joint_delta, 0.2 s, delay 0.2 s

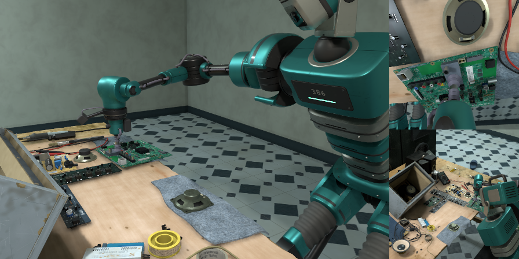R joints 102 81 -73 106 85 -84 18, 442 -451 718, 0 1 -100, 11 -99 -1, 40. Torso joints 249. Camera 730 459 1040, -50 -82 -27, -85 52 -1

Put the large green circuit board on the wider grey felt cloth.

R526509529514521449503500
